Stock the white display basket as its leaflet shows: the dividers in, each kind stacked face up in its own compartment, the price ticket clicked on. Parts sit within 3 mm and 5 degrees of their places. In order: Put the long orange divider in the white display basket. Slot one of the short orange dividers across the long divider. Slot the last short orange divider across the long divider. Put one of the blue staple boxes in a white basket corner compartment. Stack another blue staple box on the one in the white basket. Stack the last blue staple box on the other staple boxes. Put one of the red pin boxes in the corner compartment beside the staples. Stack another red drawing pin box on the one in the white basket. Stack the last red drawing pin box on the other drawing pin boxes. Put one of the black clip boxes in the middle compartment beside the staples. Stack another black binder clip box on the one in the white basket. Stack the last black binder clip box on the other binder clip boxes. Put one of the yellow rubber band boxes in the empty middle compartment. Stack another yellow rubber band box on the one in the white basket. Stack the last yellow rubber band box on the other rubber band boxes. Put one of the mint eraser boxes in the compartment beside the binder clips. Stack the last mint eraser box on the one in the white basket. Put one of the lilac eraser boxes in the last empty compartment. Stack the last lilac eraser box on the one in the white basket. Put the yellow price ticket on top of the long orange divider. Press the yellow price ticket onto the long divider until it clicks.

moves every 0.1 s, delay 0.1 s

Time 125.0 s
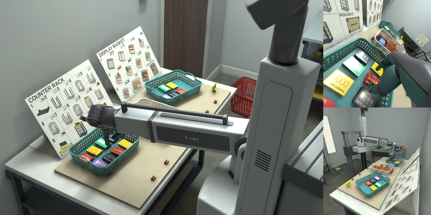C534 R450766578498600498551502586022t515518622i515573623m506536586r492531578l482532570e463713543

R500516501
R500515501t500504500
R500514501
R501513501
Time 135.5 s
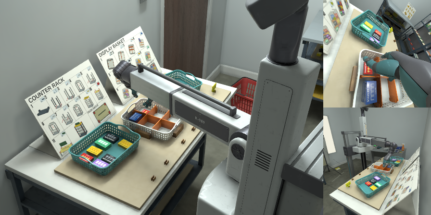C534 R475759639488599493585514551036t572573596i521630603m501619619r484594618l471567602e475704607

Rt487512492i503501499m501505496l497521486
Rt496498504i502493507m500481512r500496504l500504496
Rt495489512i502484514m501429517r503455523l502481512
Rt489482517i503480515m501397486r506407507l510443514
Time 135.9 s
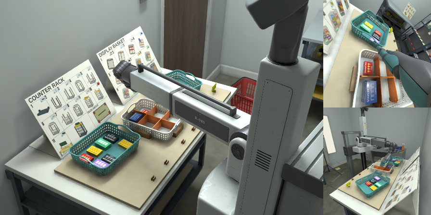C534 R475759639488599493585514551018t556603575i526635598m504639608r483638597l460616586e475704607

Rt479480514m501412458r508401469l517422490
Rt482488507i501488506m501454453r508434449l517436467
Rt488492503l513469468
Rt497497501m500498490l506492480
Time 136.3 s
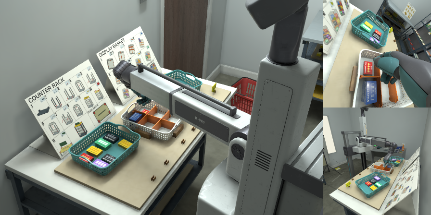C534 R475759639488599493585514551000t540584593i529616613m505535591r490537595l471546594e475704607

Rt499497501m500500497r500499497l502498493
R500502500m500500499r500500499l501499495
R500507500
R500512500
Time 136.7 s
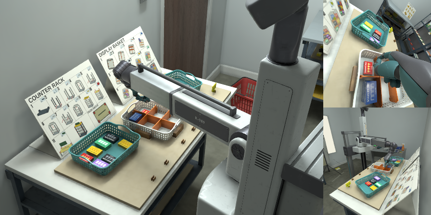C534 R475759639488599493585514551000t533579594i529610615m506529574r492526568l480529566e475704607

R500515501
R500517501
R500518501
R500517500
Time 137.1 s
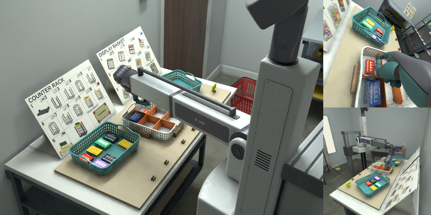C534 R475764639488599493585514551000t533578595i529610615m506529574r492526568l481529565e475710607

R500517500
R500515500
R500512501
R500507501
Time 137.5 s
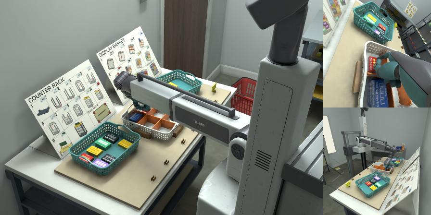C534 R475773639488599493585514551000t533578595i529610615m506529574r492526568l481529565e475716607

hold
R500502500
Ri500499501
hold
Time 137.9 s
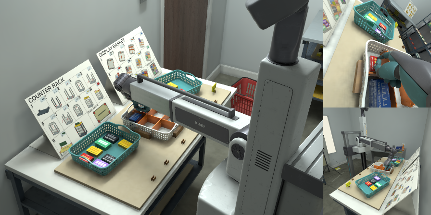C534 R475774639489599493585513551000t533578595i529611615m506529574r492526568l481529565e475718607

hold
R500502501
R501502502i499500500
hold
R502502502
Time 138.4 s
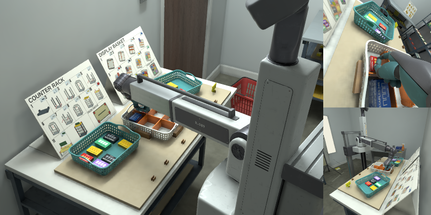C534 R475774639489599493585513551000t533578595i529610616m506529574r492526568l481529565e475718607

R502502503
hold
Ri501500500
hold
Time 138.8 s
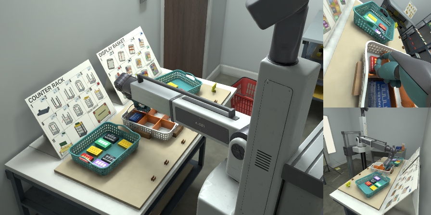C534 R475774640489599493585513551000t533578595i528611616m506529574r492526568l481529565e475718607

R500501501
R500499501
R500495501
R500492501i501500499
hold
R500498500i499500500
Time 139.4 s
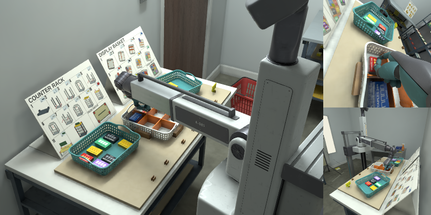C534 R475772640488599493585514551000t533578595i529610616m506529574r492526568l481529565e475716608

Ri499500500
hold
R500499501
R500493501
R500485501
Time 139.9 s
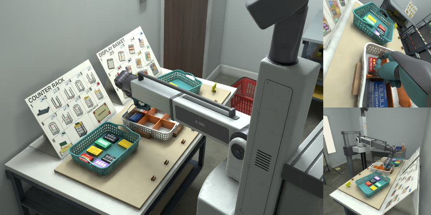C534 R475771640488599493585514551000t533578595i528610615m506529574r492526568l481529565e476715608

R501479500
R501476500
R500478501
R500485501
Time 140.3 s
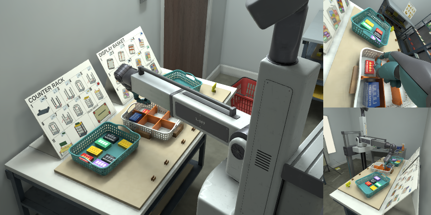C534 R476762640488599493585514551000t533578595i528610615m506529574r492526568l481529565e476708607

R500492501
hold
R499500500
hold
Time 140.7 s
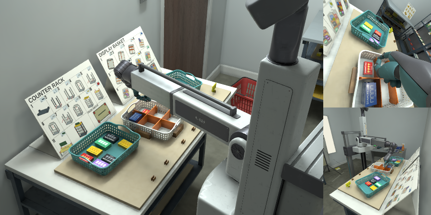C534 R476759640488599493585514551000t533578595i528610615m506529574r492526568l481529565e476704608

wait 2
Rt500498502i500500501
Rt499483515i496498502m500501502r500500501
Rt493454528i491496503m500503506r500501502l501501501
Rt488433526i491494502m501505509r500503506l502501502
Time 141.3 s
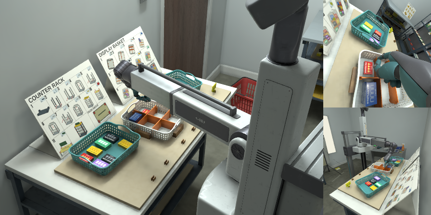C534 R475759640488599493585514551000t533574599i528610616m506529574r492526568l481529565e476704608

Rt485432513i492495502r500503506l502501502
Rt488451501i495497501m500504507l501503505
Rm500503505r500501502
Rt497490498r499501502
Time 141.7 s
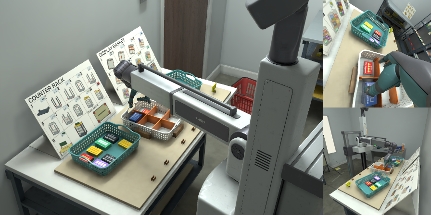C534 R475759640488599493585514551054t518500624i517604618m506534584r492529574l482530567e476704608

Rm500501501
R501496502t500503499i500497501r499502502l501501501
R502490503500499500500t500507500i500494502
R508486510t500510500i500491503r500501501
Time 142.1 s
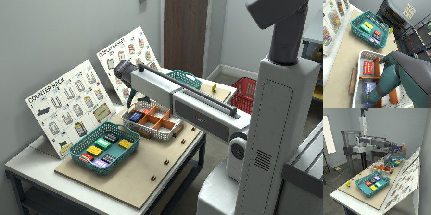C534 R475758640488599493585514551064t515491622i516603619m506536587r491530577l481532570e476704608

R518485521501498499500t500510500i500490502
R527489532501496498500t500511500i499490502
R532496538501495498500t500511500i499491502
R535500542501495498500t500510500
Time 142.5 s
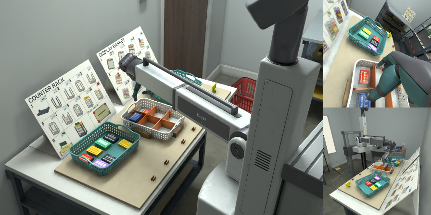C534 R483753649490599493583512554045t515503622i516591622m506536587r491531578l481532570e482699614

R536501543502496498500t500508500i500493501
R536501542502496498500t500506500i500491501
R536502542502495498500t500504500i500495500
R536502543502495498500t500504500
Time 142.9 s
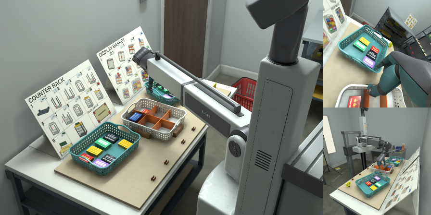C534 R498753667493600494580509560030t515514622i515582623m506536587r491531578l482532570e495700629

R536502543502495498500t500505500
R535502542503495499500t500499500
R535503541503495499500t500500499
R532504538502496498500t500501500
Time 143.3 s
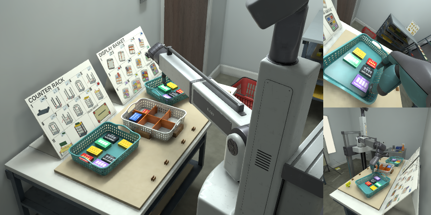C534 R514753685496600496575506566024t515519622i515580623m506536587r491531578l482532570e508701643

R527506533502497498500i500505500
R520507524502497499500t500502500i501500500m500500499r500500499l501500500
R513506515t500499500i500503500m500501500r500499500
R506504508t500501500i500498500m500500501r500499500
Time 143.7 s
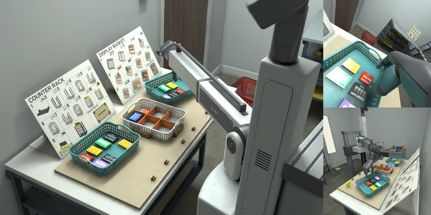C534 R527756699498600497571503570025t515519622i515582623m506536587r491531578l482532570e518704655

R502502503i499497500m500500501r499500500
Rr500501500
Ri500497500
Ri500499500
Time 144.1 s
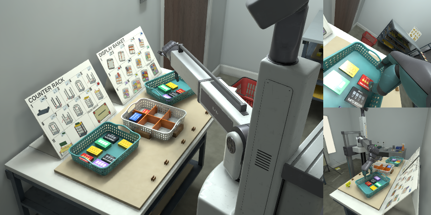C534 R529757701498600498571503570023t515520622i515580623m506537587r491531578l482532570e520705656

Ri500499500r500500499
Ri500499500
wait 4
R499499500
Rt500504499i500501500m500500499
Rt500509498i500495500m500499496r500499496l501500498
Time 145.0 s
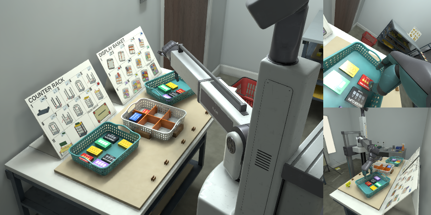C534 R528757701498600498571503570021t516520622i515577623m506536587r491532578l482532570e520705656

Rt500499500i500501500m500500499r500499500l500500501
Ri499500500m500500501l500500501
Rt500497501i500498500r500500501
Rt500498501i500498500
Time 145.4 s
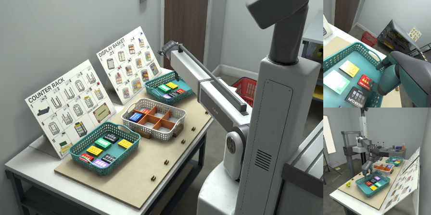C534 R528757701498600498571503570020t515522622i515577623m506536586r491531578l482532570e520705656

R500504500t500499500
R500510500
R501520500500499500500
R501529499
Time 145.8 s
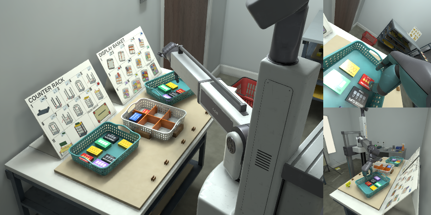C534 R529760701498600498571503571020t515521622i515574623m506536587r492531578l482532570e520707656

R501533499
R500534500
R500527500
R500518500
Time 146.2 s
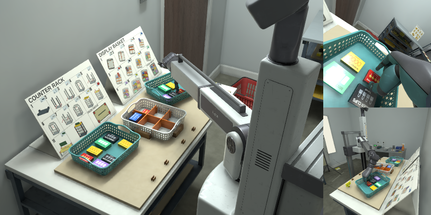C534 R529772701498600498570503571020t515520622i515574623m506536587r492531578l482532570e521718656

R500510500
hold
Ri500501500
hold
Ri500499500
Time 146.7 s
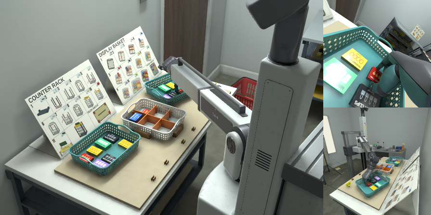C534 R529777701498600498570502571020t515520622i515574623m506536587r492531578l482532570e521723656

Rt500504500i500492499
Rt500505500i500491499
Rt499500500i500494500
Rt500506498i501492499m500500499r500500498l501500500
Rt501513497i502486498m500498496r500499496l501499497
Rt501517496i502482497l502499496
Rm500498496r500499496
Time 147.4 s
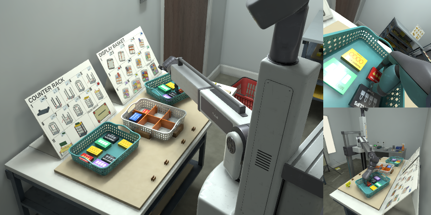C534 R529777701498600498570502571018t515521622i515572623m506536586r492531577l482532569e521723656

R499501499m500498496r500499496l502500496
Rm500498496r500499496l501499496
Rm500499496r500499496l501499496
Rm500499496r500499496l501499496
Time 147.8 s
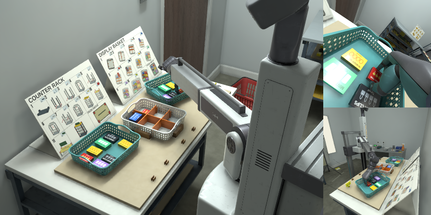C534 R529777701498600498570502571016t515521622i514571623m506533581r492530573l483531564e521723656

Rm500499496r500499496
Rm500499496r500499496l501500498
Rm500499496r500499496l500501498
hold
Rm500500497r500500496l500501499
hold
R499497500m500500497l500501499
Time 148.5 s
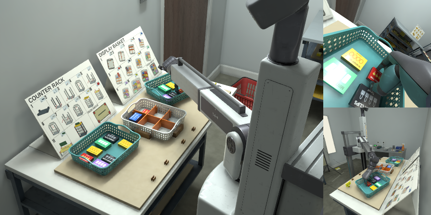C534 R529777701498600498570502571015t515521622i515571623m507532573r492528566l483531557e521723656

R499490500
R499477500
R499464500m500501499r500501498
R498457499500501500500
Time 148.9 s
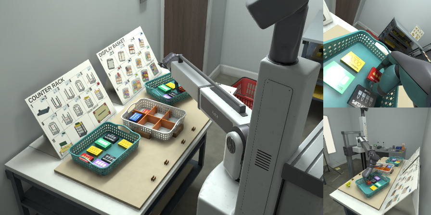C534 R529772701498600498570503571015t515521622i515571623m507532570r492528564l483531556e521719656

R497458496500502500500
R489467487502508501500
R478479476503517502500
R470491466504524503500
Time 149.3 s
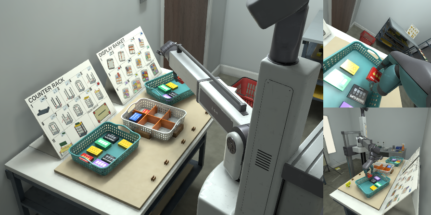C534 R526754697496600501576502564015t515521622i515571623m507533570r492529564l483531556e518704653

R465497461506528503500
R463501458506530502500
R462502457506530502500
R462502458506530501500
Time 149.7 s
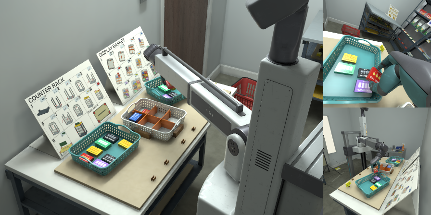C534 R511753680494599512596502528015t515521622i515571623m507533570r492529564l483531556e501702642

R462502458506530501500
R461502458507529500500
R462503459506529499500
R465504463505527498500
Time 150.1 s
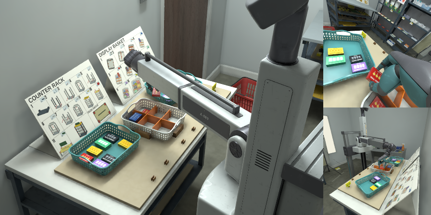C534 R494754662501597524599503485015t515521622i515571623m507533570r492529564l483531556e482704631

R470505469504523498500
R478505477503517499500
R487505486501511499500
R493503493500506499500
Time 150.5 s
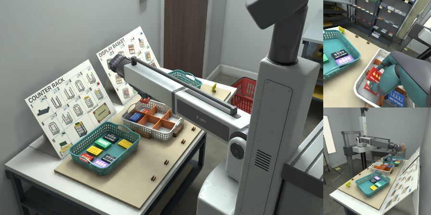C534 R483755651511595529590502456015t515521622i515571623m507533570r492529564l483531556e467706626

R497501498500502500500
hold
hold
hold
R500505500500500499500
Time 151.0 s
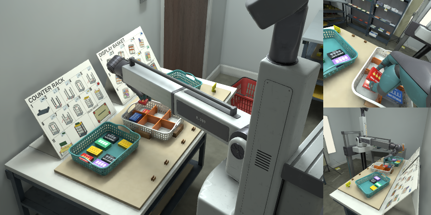C534 R482756649513595528588502453015t515521622i515571623m507533570r492529564l483531556e465707626

R499510499501500499500
R499517499502500498500
R499522499
R499524499501500499500
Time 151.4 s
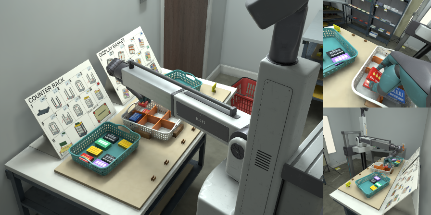C534 R482760649514594530588501453015t515521622i515571623m507533570r492529564l483531556e464712625

R500522500
R500516500
R500510500
hold
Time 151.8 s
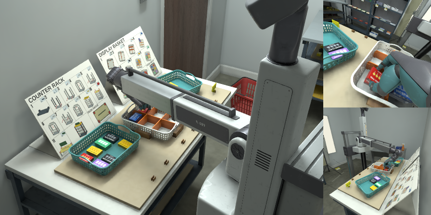C534 R482769649515594531588501453015t515521622i515571623m507533570r492529564l483531556e464720624

R500501501
hold
hold
R501501500t501512497i502487498
Rt500504499i500496499
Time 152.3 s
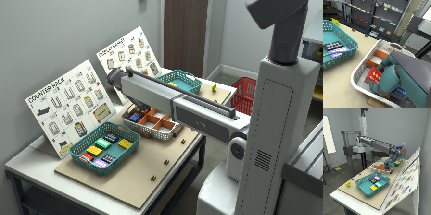C534 R482770649515594531588501453015t515521622i515571623m507533570r492529564l483531556e464721624

R500501500t500499500i500501500r500499500
Rr500499500
R500501500t500499500i500501500r500501500
R500501501t500499500r500501500
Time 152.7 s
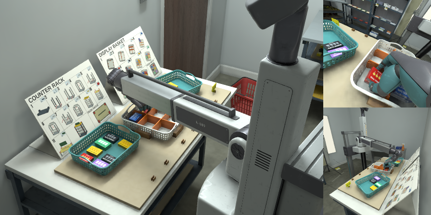C534 R482771649515594531588501453018t515520622i514573623m507533570r492529564l483531556e464721624

R500501501t500497500i500503500m500500501
hold
Rt500499500i500503500m500500504r499500503l500499504
Rt500499500
